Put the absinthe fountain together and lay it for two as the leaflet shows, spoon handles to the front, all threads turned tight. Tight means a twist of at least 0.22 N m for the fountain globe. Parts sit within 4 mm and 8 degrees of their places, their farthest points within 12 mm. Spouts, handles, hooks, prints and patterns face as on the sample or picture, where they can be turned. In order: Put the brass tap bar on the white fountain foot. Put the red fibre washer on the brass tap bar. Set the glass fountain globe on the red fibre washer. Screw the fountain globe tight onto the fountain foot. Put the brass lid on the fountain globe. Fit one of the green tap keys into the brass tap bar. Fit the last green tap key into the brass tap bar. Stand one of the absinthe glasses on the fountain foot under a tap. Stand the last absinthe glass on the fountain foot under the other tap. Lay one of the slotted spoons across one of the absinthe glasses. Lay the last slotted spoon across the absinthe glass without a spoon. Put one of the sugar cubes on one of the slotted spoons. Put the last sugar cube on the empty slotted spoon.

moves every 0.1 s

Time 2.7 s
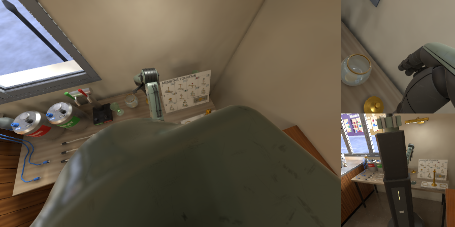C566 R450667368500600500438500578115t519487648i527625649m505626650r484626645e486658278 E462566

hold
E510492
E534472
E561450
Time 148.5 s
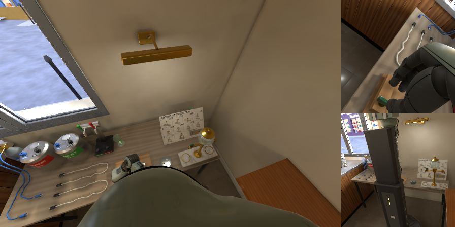C550 R413737292500600500405500468024t519535648i531577650m508578650r487548580e496668242 E482550

hold
R501506501t500501500i500499500m500498500
R501512501t501503500i500498500
R501516501500501500500t500501500i500499500m500499500
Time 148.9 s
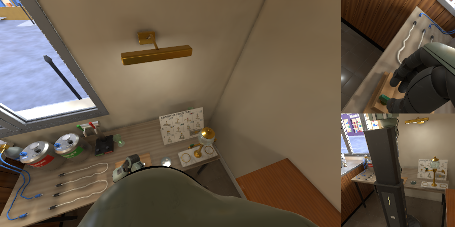C550 R413740292500600500405500468020t519537648i531576650m508576650r487548580e496668242 E482550

R501517501t500502500i500498500m500498500
R501515500501501500500t500499500i500501500m499500500
R500512500i500501500m500501500
R500510499i500501500m500501500
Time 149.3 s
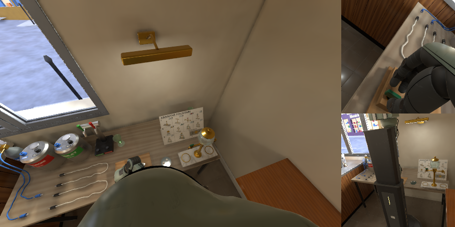C550 R413747292500600500405500470021t519536648i531576650m508576650r487548580e495668243 E482550

R500508500
hold
R500501500
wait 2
Rt500501500i500498500m500498500
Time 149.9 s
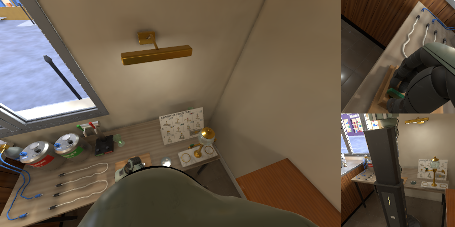C550 R414748292500600500405500470021t519536648i531576650m508576650r487548580e495668243 E482550

Rt500504500i500495500m500495500
Ri500495500m500495500
Rt500503501i500495500m500495500
Rt500503501i500495500m500495500
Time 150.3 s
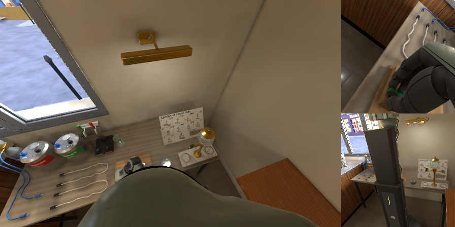C550 R414748292500600500405500470011t519540649i531570650m508570650r487548580e495668243 E482550

Rt500504500i500495500m500495500
Rt500506500i500494500m500495500
Rt500506500i500496500m500497500
Rt500505498i499498498m500498498
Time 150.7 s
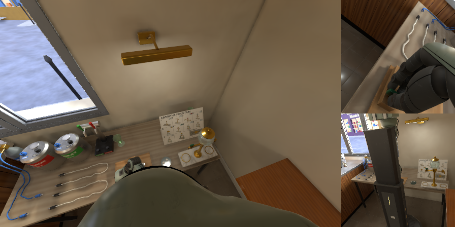C550 R414748292500600500405500470005t519543650i532567651m508567651r487548580e495668243 E482550

Rt501511495i498495497m500494496r500500497
Rt502517493i498492496m499491495r500500496
Rt502517494i498491497
Rr500500497
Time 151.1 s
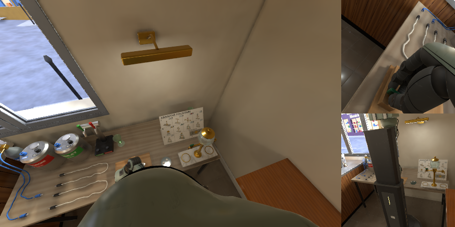C550 R414748292500600500405500470003t519544648i531566650m508566650r487548576e495668243 E482550

Rr500500497
Rr500500497
Rr500501497
Rr500501497
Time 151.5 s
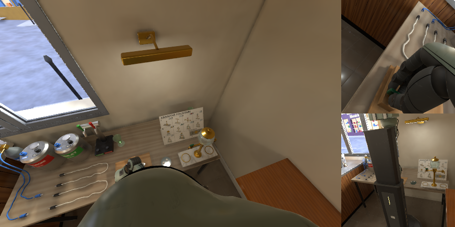C550 R414748292500600500405500470003t519544648i531566650m508566650r487549572e495668243 E482550

R500499500
R500492500r500501497
R500485500
R502479501500502500500
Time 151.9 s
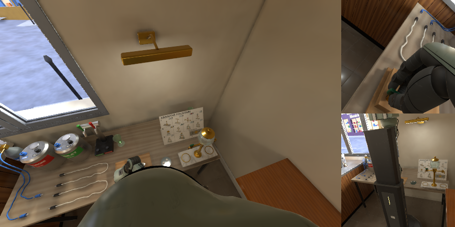C550 R414744292500600500405500470003t519544648i531566650m508566650r487550568e496668243 E482550

R506476504500504500500r500502499
R516473512500506499500
R526472520500509498500
R534475526499511498500
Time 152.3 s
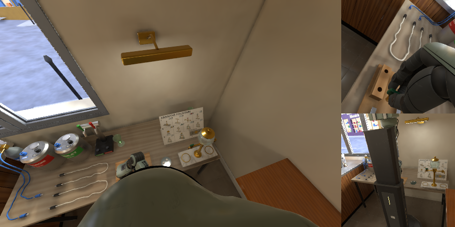C550 R422732298501600500402501481003t519544648i531566650m508566650r487552567e498668239 E482550

R539480530500512498500
R542484532500512497500
R543486532500511496500
R543486532500511496500
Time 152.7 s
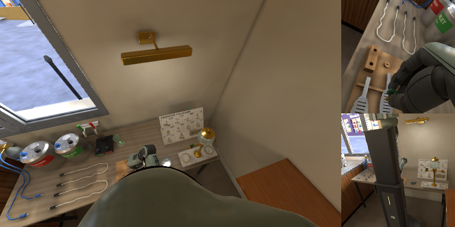C550 R441725312504600500400504499003t519544648i531566650m508566650r487552567e498668237 E482550

R544487532500511497500
R544487532501511497500
R543486532500512496500
R543485531500512496500
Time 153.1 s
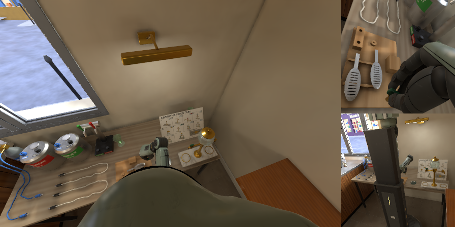C550 R460718326507600498402507516003t519544648i531566650m508566650r487552567e496668241 E482550

R544485531500511496500
R544485531500511496500
R544484531500511496500
R544484530500511497500
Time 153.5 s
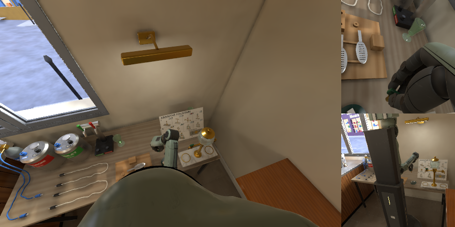C550 R479712339511599497406511533003t519544648i531566650m508566650r487552567e496668250 E482550

R545484530500511497500
R545484529500511497500
R545484529500510497500
R545484528500510497500
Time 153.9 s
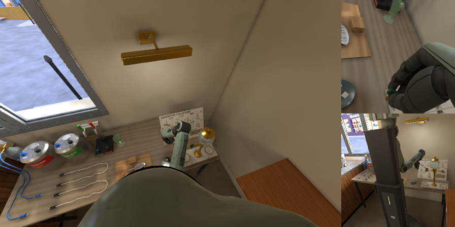C550 R499705352513599495413514547003t519544648i531566650m508566650r487552567e500666263 E482550

R546484527500510497500
R546484526499510497500
R546484525499510498500
R548484524500510498500
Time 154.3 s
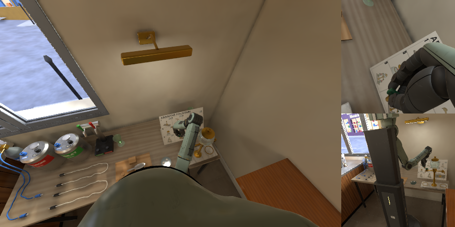C550 R520698363514599491422517560003t519544648i531566650m508566650r487552567e508662276 E482550

R548485522501510498500
R549485519501510498500
R550484517500510499500
R551484515500511499500
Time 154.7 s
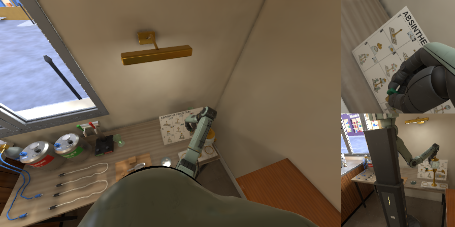C550 R542691371514598489432518571003t519544648i531566650m508566650r487552567e518656286 E482550

R551485512501511499500
R552484506502511500500
R552482499502511501500
R549481489503511502500
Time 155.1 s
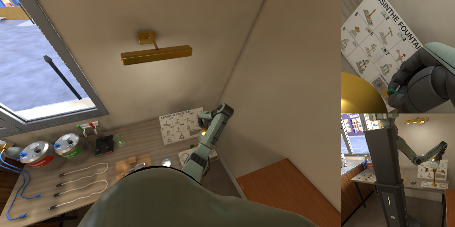C550 R564683373511599489445515582003t519544648i531566650m508566650r487552567e529649291 E482550

R545481479504512503500
R538483467506513504500
R531487459507512504500
R521501459506511504500
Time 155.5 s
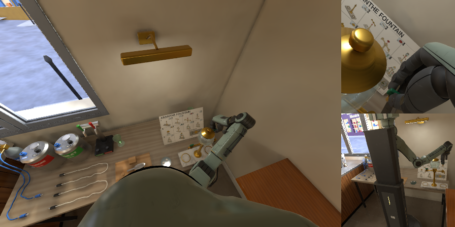C550 R580677358503600497461504592003t519544648i531566650m508566650r487552567e536651282 E482550

R512513467504510503500
R505519482502507501500
R501517495
R500510500
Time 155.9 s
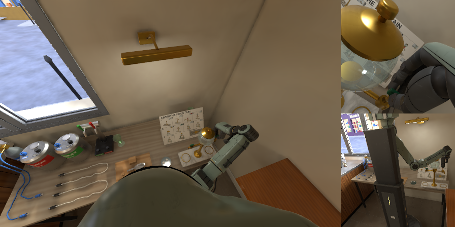C550 R582684352501600500469500595003t519544648i531566650m508566650r487552567e534656274 E482550

R499504500
Rt501516495
hold
R500500500
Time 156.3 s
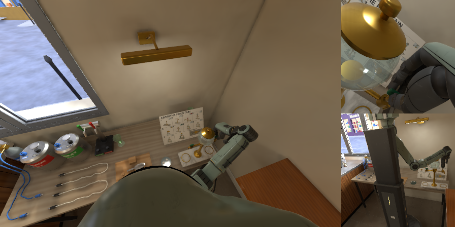C550 R582685352501600500469500595003t519544648i531566650m508566650r487552567e533656274 E482550

R500503502502500501500
R500506503503499502500
R500508501502499501500
R500509500
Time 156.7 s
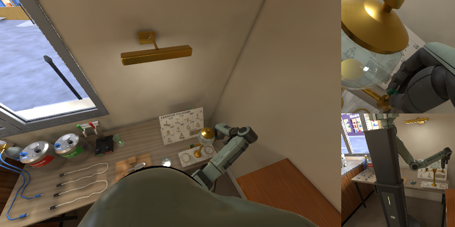C550 R582688352499600503468497595003t519544648i531566650m508566650r487552567e533656273 E482550

R499510500501500500500
R499510500
R500510500
R500510500
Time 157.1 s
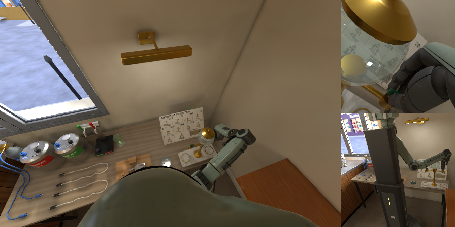C550 R582691353499600504468496595003t519544648i531566650m508566650r487552567e532657272 E482550

R499507499
hold
hold
R499504500t502519493i498490496m500490495
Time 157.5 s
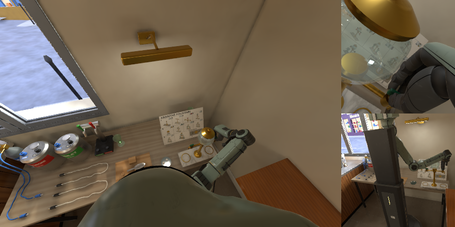C550 R582692353499600504468496595003t519544648i531566650m508566650r487552567e532657272 E482550

Rt503524491i498487495m499488494
R499505499t503525490m499487494
R499507499m499487493
R499507500
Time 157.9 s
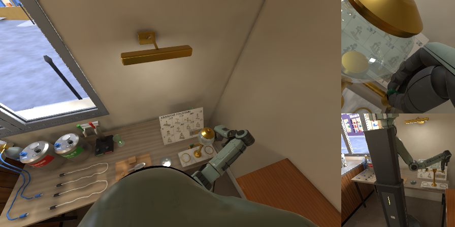C550 R582694353499600504468496595002t519545648i532565650m509566650r487552567e532657272 E482550

R499507499
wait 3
R499503499t501513496i498494498m499493497
R499502499t500501500i500500501m500499500
Rt500499500i500501500m500501500
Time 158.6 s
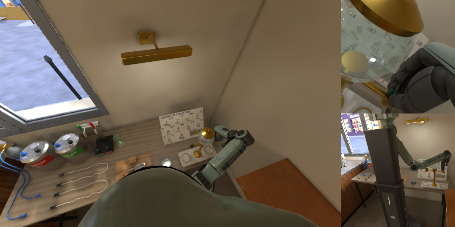C550 R582694353499600504468496595004t519544649i532566651m509567650r487552567e532657271 E482550

R499502499
Rt500500499i500501499m500501499
Rt500499500
Rt501495500i500505500m500505500r500500501
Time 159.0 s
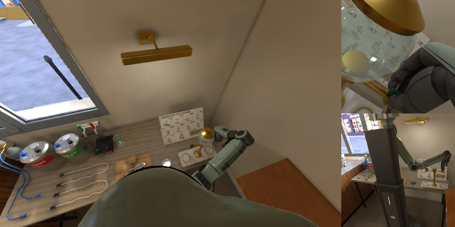C550 R582694352499600503468496595007t519542648i532568650m509569649r487552567e532657271 E482550

Rt501492500i500509500m500508500r500498505
Ri499508500r500499506
Rt500498500i499504500m499503500r500499506
Ri499500500r500499506
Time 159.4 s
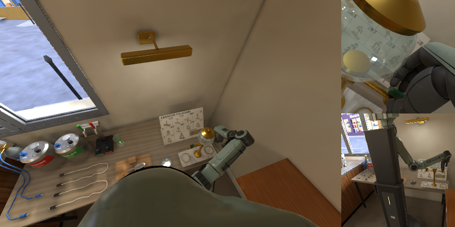C550 R582694352499600503468497595022t519536648i531576650m508577649r487550575e531657271 E482550

Rm500499500r500498505
Rr500498504
hold
hold
R500492500t500497500i500504500m500504500
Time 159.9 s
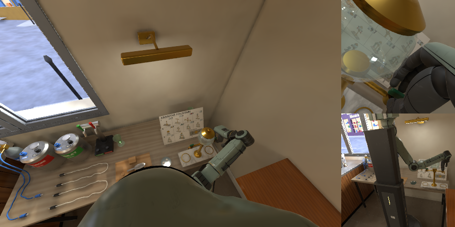C550 R582694352499600503468497595020t519536648i531575650m508576649r487548579e532657271 E482550

R500483501t500493500i500508500m500507500
R499474504500497499500t500490500i500510500m500510500
R495470508499494498500t500489500i500511500m500511500
R487474522498489497500t500489500i500510500m500511500
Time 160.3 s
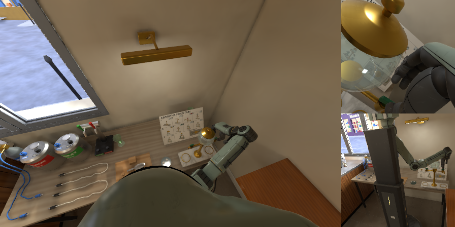C550 R581684354501600503464497593041t519526648i531587650m509587649r487548580e534655274 E482550

R478483535497484496500t500489500i500510500m500511500
R470492540497483496500t500489500i500510500m500510500
R464500538498483496500t500489500i500511500m500510500
R458505530500484496500t500489500i500511500m500510500
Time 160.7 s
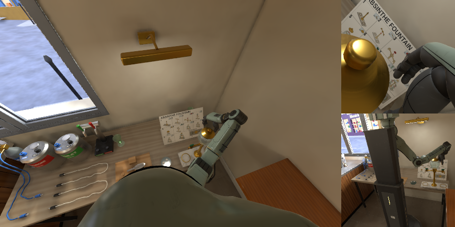C550 R569680370507600500442504581069t519512648i531600650m509600649r487548580e534650287 E482550

R453507522501485496500t500490500i500509500m500509500
R450508514503486496500
R448508508504487496500
R448509503504488497500i500501500
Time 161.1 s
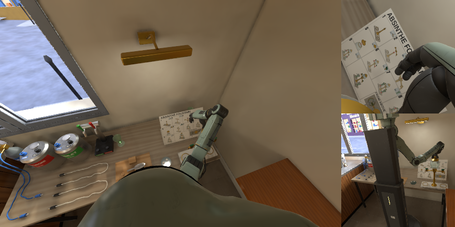C550 R548683377513599505426507567087t519503648i531609650m509609649r487548580e524653289 E482550

R448509500504488498500
R448510497504489498500
R449510495505489498500
R449510494505489499500
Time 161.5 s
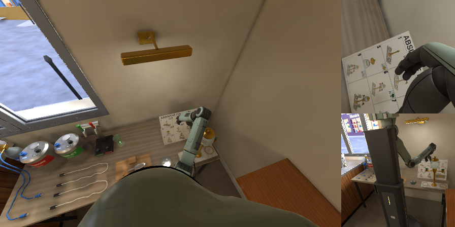C550 R525687377516598514416506553088t519502648i531609650m509609649r487548580e512658283 E482550

R448511494505490499500
R448511493506490499500
R449511493506490500500
R450511492506490500500
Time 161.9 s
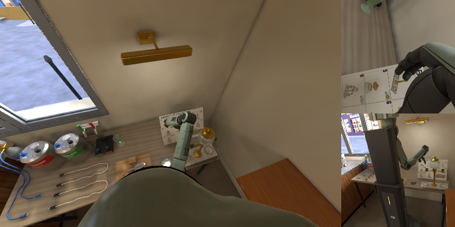C550 R502692374515596524408504540088t519502648i531609650m509609649r487548580e503663274 E482550

R450511492506490500500
R449511492506490500500
R449511491506490500500
R450511491506490501500
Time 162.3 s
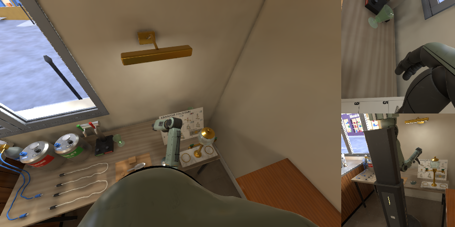C550 R479697371512593535403502526088t519502648i531609650m509609649r487548580e497666265 E482550

R450511491506490501500
R450511491506490501500
R450511490506490501500
R450511490506490501500
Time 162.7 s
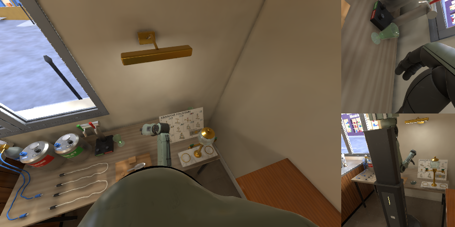C550 R457702367506589544401501511088t519502648i531609650m509609649r487548580e494667259 E482550

R450511490507490501500
R450511489507490502500
R450510489506490502500
R450509489506490502500
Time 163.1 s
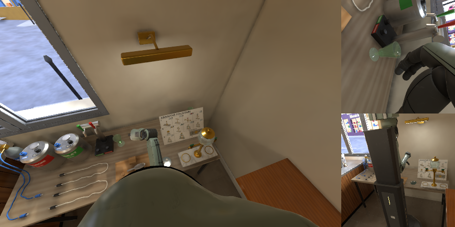C550 R434706362498585553400499497088t519502648i531609650m509609649r487548580e491667256 E482550

R450509489506490501500
R450510489506490501500
R450510489506490502500
R450510490506490502500
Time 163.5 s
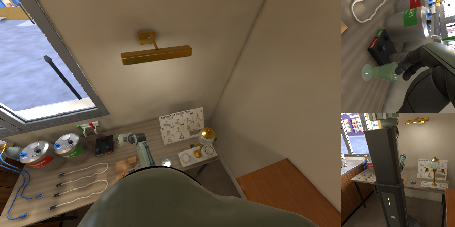C550 R412710357489579560402500482088t519502648i531609650m509609649r487548580e488667257 E482550

R450511491506490502500
R451514495506490502500
R455517499506490502500
R466518505505491502500
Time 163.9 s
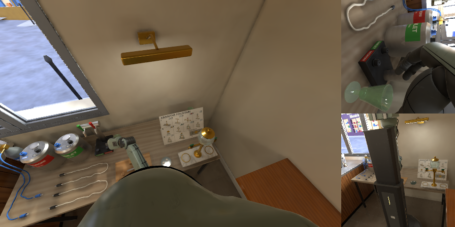C550 R390716355478573564405500468088t519502648i531609650m509609649r487548580e481665262 E482550

R479517510503493502500
R490513511502496501500
R496508509
R499504505
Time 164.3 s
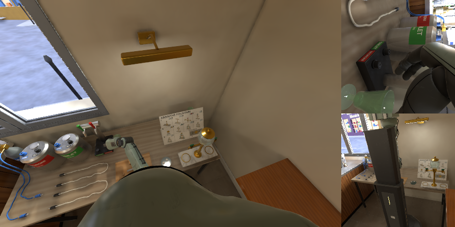C550 R383722358473571565408501461088t519502648i531609650m509609649r487548580e476663268 E482550

R500501501
R500500500
hold
R500501501t500504500i500498500m500498500
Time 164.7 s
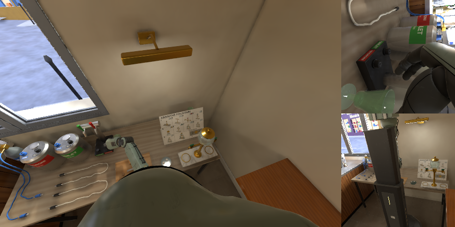C550 R383722359473571565408500461088t519502648i531609650m509609649r487548580e476663269 E482550

R499503504t500507500i500494500m500495500
R497507507m500495500
R495512511t500501500i500499500m500500501
R495516514t501508500i500497500m500497500r500500499
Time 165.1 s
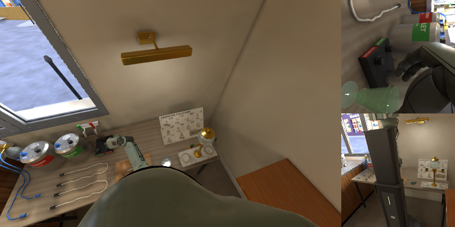C550 R382727363473571565408500462078t519508648i531605650m509606650r487548580e474661272 E482550

R494516516t500502500i500498500m500498500r500500501
R494516515t500504500i500497500r500501500
R495513512t500498500i500499500m500499500r500500501
R497510508
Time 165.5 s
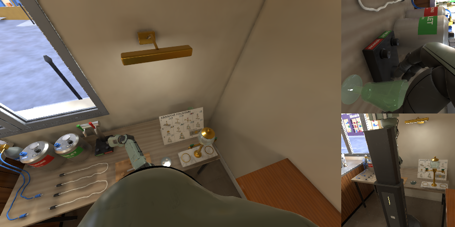C550 R379733369473571565408500462072t520511648i531602650m508603650r487548580e468657281 E482550

R498506506
R498504505
hold
hold
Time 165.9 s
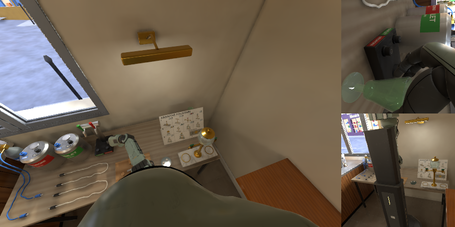C550 R379735370473571565408500462073t520510648i531602650m508602650r487548580e466654284 E482550

hold
Rt500503500i500498500m500498500
Rt500506500i500495500m500495500
Ri500495500
Rt500505500i500495500m500495500
